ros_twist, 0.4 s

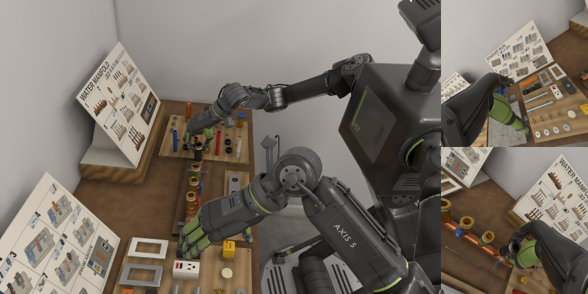R 538 -170 947, -1 -1 -100, 100 -8 -1, 20, tips 16 28 124, 24 62 125, 6 64 125, -10 43 56, -22 42 51. L 519 299 1113, 0 0 -100, -100 0 0, 96, tips 15 12 123, 21 -106 124, 4 -106 125, -13 -107 122, -28 -104 102. Base. Camera 584 650 1635, -11 -76 -64, -99 8 8

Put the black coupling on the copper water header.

right_twist: {linear: {x: -0.001, y: 0.001, z: -0.003}, angular: {x: -0.01, y: 0.00, z: -0.02}}
right_gripper: {position: 0.005}
right_thumb: {thumb_x: 0.001, thumb_y: -0.005, thumb_z: 0.000}
right_index: {index_x: 0.000, index_y: 0.005, index_z: 0.000}
right_middle: {middle_x: 0.001, middle_y: 0.004, middle_z: 0.004}
right_ring: {ring_x: 0.000, ring_y: 0.000, ring_z: 0.000}
right_little: {little_x: 0.000, little_y: 0.000, little_z: 0.000}
left_twist: {linear: {x: 0.000, y: 0.000, z: 0.000}, angular: {x: 0.00, y: 0.00, z: 0.00}}
left_gripper: {position: 0.096}
left_thumb: {thumb_x: 0.000, thumb_y: 0.000, thumb_z: 0.000}
left_index: {index_x: 0.000, index_y: 0.000, index_z: 0.000}
left_middle: {middle_x: 0.000, middle_y: 0.000, middle_z: 0.000}
left_ring: {ring_x: 0.000, ring_y: 0.000, ring_z: 0.000}
left_little: {little_x: 0.000, little_y: 0.000, little_z: 0.000}
cmd_vel: {linear: {x: 0.000, y: 0.000}, angular: {z: 0.000}}
